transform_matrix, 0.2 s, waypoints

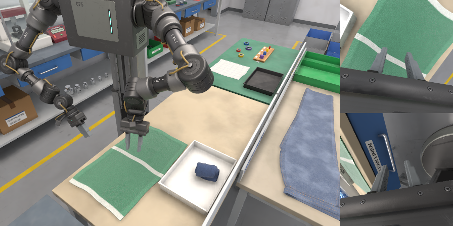R 294 -46 839, 15 62 -77, -18 -75 -64, 36. L 407 288 975, 34 3 -94, 9 -100 0, 40. Base. Camera 1010 636 1692, -75 -24 -61, -33 94 3
right matrix: 0.972 -0.179 0.150 0.294 -0.234 -0.751 0.618 -0.046 0.002 -0.636 -0.772 0.839; gripper: 0.036
left matrix: 0.935 0.086 0.343 0.407 0.081 -0.996 0.031 0.288 0.344 -0.001 -0.939 0.975; gripper: 0.040
base: 0.000 0.000 0.000

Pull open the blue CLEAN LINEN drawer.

right matrix: 0.970 -0.176 0.170 0.288 -0.245 -0.695 0.676 0.004 -0.001 -0.697 -0.717 0.809
left matrix: 0.936 0.087 0.342 0.406 0.081 -0.996 0.029 0.288 0.343 0.000 -0.939 0.975
base: 0.000 0.000 0.001
